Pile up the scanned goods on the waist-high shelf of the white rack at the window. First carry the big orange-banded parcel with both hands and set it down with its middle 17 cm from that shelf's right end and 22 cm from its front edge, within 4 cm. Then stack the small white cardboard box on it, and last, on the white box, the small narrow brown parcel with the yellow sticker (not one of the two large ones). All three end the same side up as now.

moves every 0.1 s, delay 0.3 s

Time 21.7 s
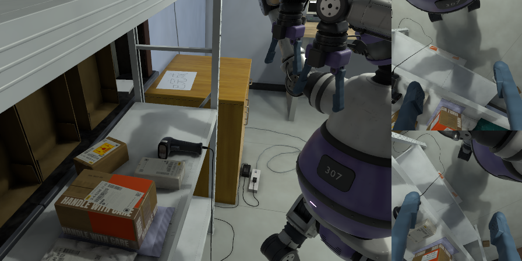C532 R566585473500600500554500416100e571548551 L573584415500600500554500416100e626543357

hold
R500503500 L500503500
R500509500e500509500 L500509500e500509500
R500517500e500518500 L500517500e500518500
R500523500e500522500 L500523500e500522500
R500525500e499522501 L500525500e499522499
R500524500e499521501 L500524499e499522499
R500520500e500520500 L500520500e500520500
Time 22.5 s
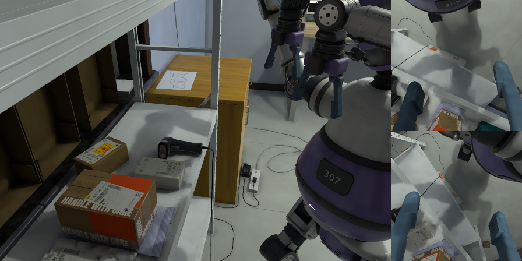C532 R566592473500600500554500416100e571554551 L573591415500600500554500416100e626549357

R500518500e500519500 L500518500e500519501
R500514500e501518499 L500514500e501518502
Re501511499 Le501511502
hold
R500500500
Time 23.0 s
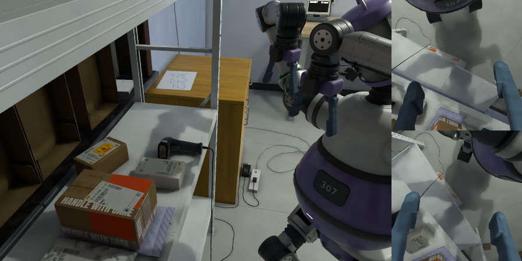C532 R566603473500600500554500416100e571565551 L572602415500600500554500416100e626560357

hold
hold
R493502497499503499500 L494503497501499502500
R486504494497507498500 L489506494503498504493
R478506490495511496500 L483508490504497505500
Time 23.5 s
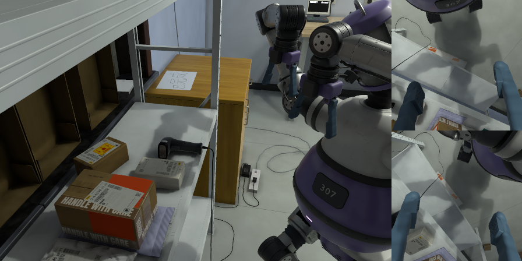C532 R566603473500600500554500416100e571566551 L572602415500600500554500416100e626561357

R472508488494514495500 L478510488505496507487
R469509487494516496500 L474512486506496509500
R468508486493516496500 L472513485507496510494e502510484
R468508486493516495500 L471512484507495510500e503510484
R468509487493517495500 L470512484507495510494e501512484
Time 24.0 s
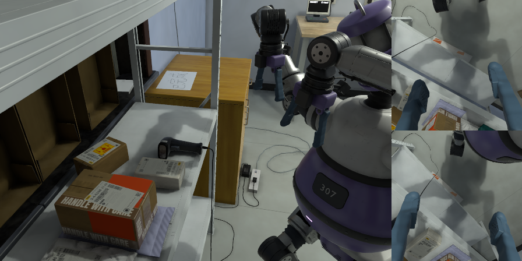C532 R554607468506599490534489407100e566567550 L562607410488599508558513420087e626565350

R468509486493517496500 L470513484507495510500e500513483
R467508486493516496500 L471513483507495510494e500513484
R468508486493516496500 L471512483507495510500
R468508486493516495500 L470513484507494510494
R467508486493516495500 L470513484507494511500
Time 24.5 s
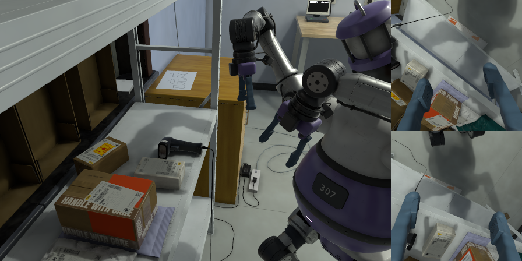C532 R536611460510596475502475403100e559569548 L546614401469593519561534429069e626572342

R467509487493516496500 L471512483507495511494
R467509487493517496500e492499492 L471512483507495510500
R467508486493517495500e492499490 L471512484507495510494
R467508486493516495500 L471512484507495510500
R467508486493516496500 L470512483507495510494e497514492
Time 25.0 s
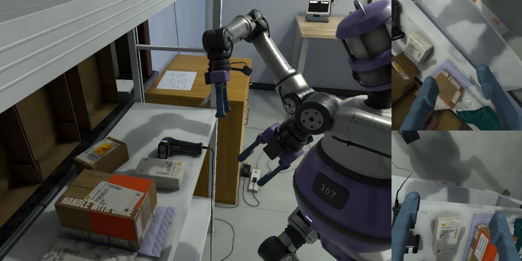C532 R518616453509591460470464412100e553570544 L530621392450583527559555441057e625581334

R467508486493516496500 L470512483507495510500
R468508487493516495500 L471512483507495511494
R467508487493517495500 L471512483507494511500
R467508486493517496500 L471512483507494510494
R467508486493516496500 L471512484507495510500
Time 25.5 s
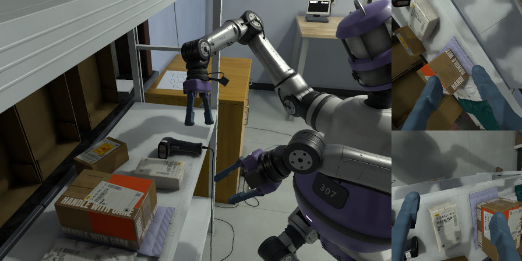C532 R499620446503585447441458430100e546571538 L513627383433568532552572455039e622590330

R467508487493516495500 L471512483507495510493
R466508487493517495500 L471512482507495510500
R467508487493517496500 L471511483506495510494
R467508486493516496500e486508487 L471511483506494511500
R468508486493516495500e485511487 L471511484507494511496
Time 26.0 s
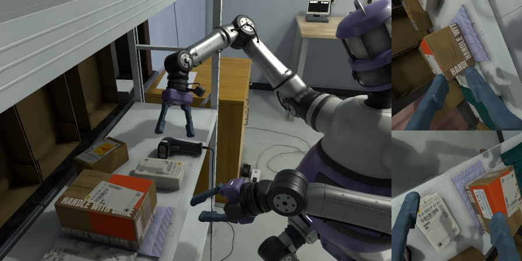C532 R481625438493577437419458458100e539573531 L497634374419550532541586470026e617602328

R470511486493516495500 L469512485507495510500
R473513485493517496500 L467511488507495510500
R477515483493517496500e489507486 L465510492507495510500
R480518482494516495500e487511487 L465508496506495510500
R483519482494515495500 L468508498505496508500
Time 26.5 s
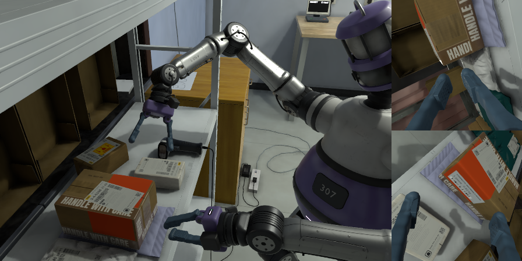C532 R464631431479570432408463490100e532577523 L480641365409530529526595485016e608617331

R487518483494514496500 L473506499505497507500
R491514486495511498500 L479504499504497505500
R494510491496508498500 L485503500502497504500
R497506496 L493502501
L498501500
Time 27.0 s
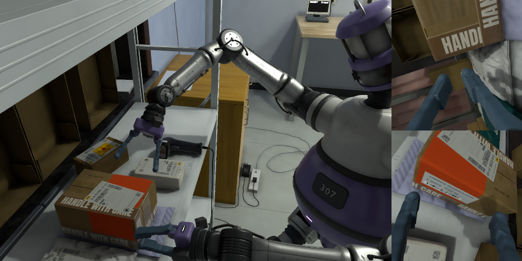C532 R455640421466565432406471519100e527581514 L465644364404514525514599496016e598638344

hold
hold
R500505498500501499500 L493500504501499500500
R500511494500501498500 L486500506501498500500
R499515492499500497500 L482502509500497500500
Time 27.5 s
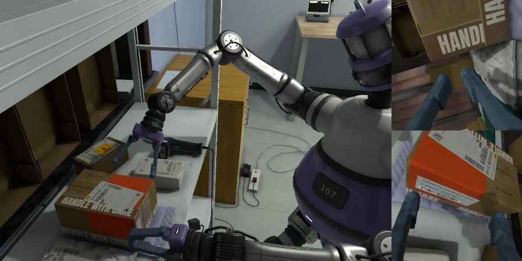C532 R454641420465564432407473523100e527581513 L463645364404512523512599497016e596640347

R499515491499500496500 L482502508500496500500
R499513490499500497500 L483500509500496500500
R499508489499500498500 L485500510500497500500
R499504490500500499500 L490502511500498500500
R499501491 L496502511
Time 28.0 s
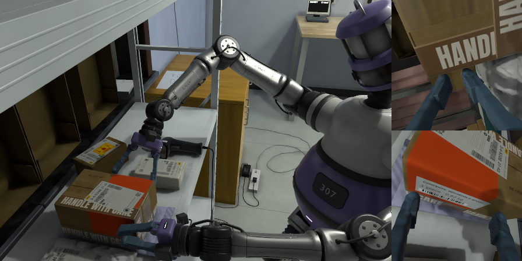C532 R454648416468565432405478524100e523585509 L454645368402512518512599498016e588639362

L499500506
hold
hold
hold
R499500494 L501499508
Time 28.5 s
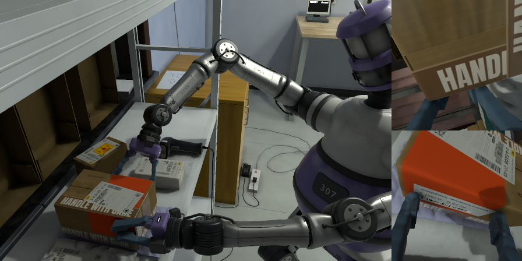C532 R453649413468566432405479524100e523586506 L452646371402512516512599498016e586637370

R499500492 L501499510
L501500511
L500499512501502499497
L500500512501502499496
L500499512500502500509
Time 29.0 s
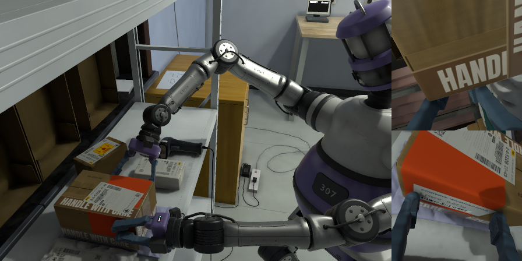C532 R453650413469566432405479523100e522587506 L452646371402512515512599498016e586638368

L500498512
L500498512501503500500
hold
hold
R502498491499500501500 L501498515
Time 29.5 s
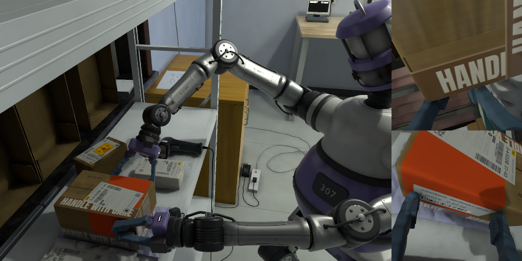C532 R453650413469566432405479523100e522587505 L452646371402512514512599498015e586637368

R504496489499499501500 L502496518501503500500
R507488491499499501500 L503488520501507500500
R510479493 L505478522501510500500
R512470495e508488505 L508469524501511501500
R514466496e507490510 L510465525501511501500
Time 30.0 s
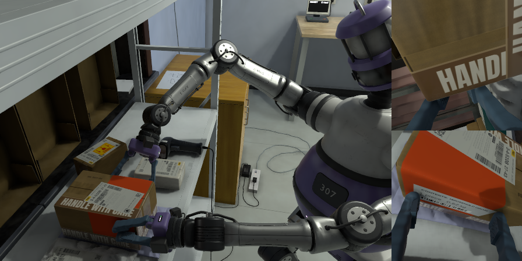C532 R454648413469566431405479522100e523586506 L453645371402513516513599498015e587637365

R516465500e509490515 L512465529501512500500
R520466505e510490520 L516467533501513500500
R525472514e512493529 L521473541501515501500
R528478521500498502500e516492534 L525479548501517501500
R531485526500499502500e520491536 L528486553500515500500
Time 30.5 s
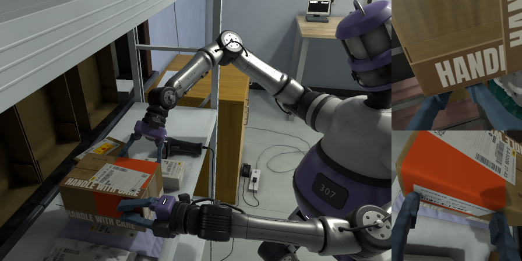C532 R460633417469566431405479523100e528580515 L458629376406513531512599496015e590632356

R532487528e523492537 L530490554500512500500
R533489530 L531492555500512500500
R532489530500499501500 L530492555500512500500
R531490531502500500500 L530493555500511500500e503488494
R530490532504500500500 L530494556500511500500
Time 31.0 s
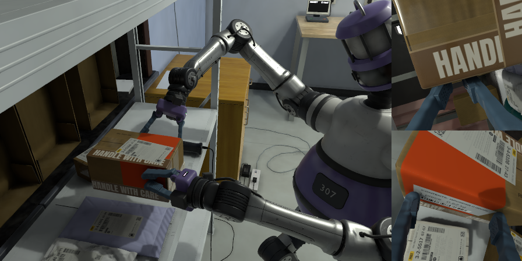C532 R476626435467566432405479525100e540576537 L473622394414512550510599494015e596630345

R528491533505500500500 L528495557500511499500
R526492535506500500500 L526497558500511499500
R524493536506500500500 L525498559500511500500
R523494536506500500500 L524498559499511500500
R520495537506500499500e528508522 L522499560499511499500
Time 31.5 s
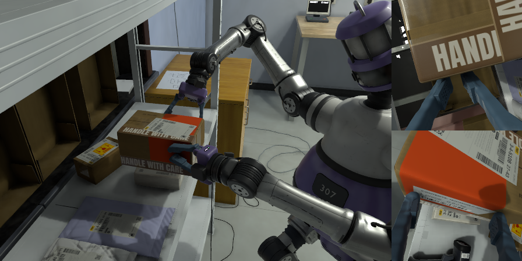C532 R491623457467572439406479527100e557577555 L486619416422512562509599493014e598624342

R519496538506500499500 L521501561499511499500
R517497539506500500500 L519501561499511500500
R515498540506500500500 L518502562499511500500
R513499540506500499500 L516502562499511500500
R512499540506500499500 L515503562499510499500
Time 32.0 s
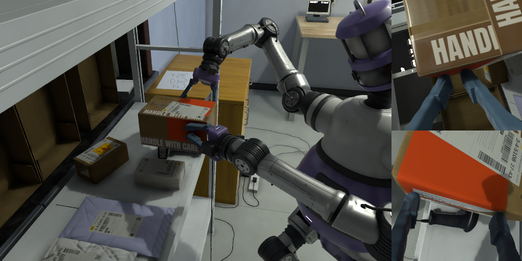C532 R501621481467580449406479528100e574583567 L496618441433511573508599492014e594621349

R512499540506500500500e529505507 L515503562499510499500
R512499540505500500500e529504505 L516503562499510500500
R513499539505500499500 L516504562499510500500
R512500539505500500500e521513507 L516504561499509500500
R511505536504499500500e517521510 L516508558498508500500
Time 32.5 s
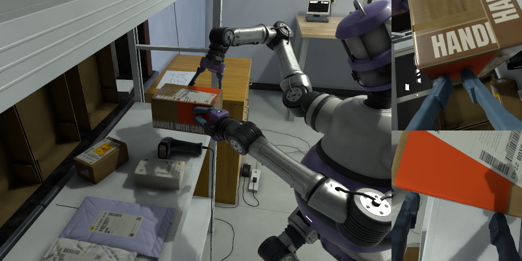C532 R508622507469586460406479528100e591587573 L501618467444511582507599491014e587625364

R509511530e516519508 L514513553
R506520516e513514505 L511523539499503500500
R503528502500498501500e508511504 L509530524
R501531493 L507533515
R500531491 L506534513
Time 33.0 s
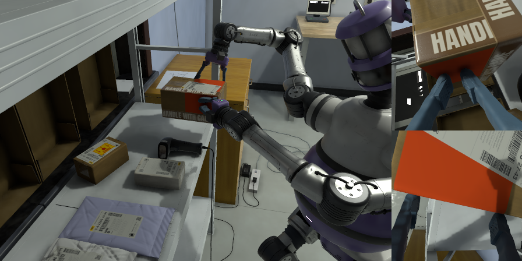C532 R513627528470589466406480529100e602595576 L506624488451511587506599490014e583629379

R500530490 L506532513
R500528490 L505530512
R500524490 L505527513
R501520490 L506523513
R501516490 L506518513
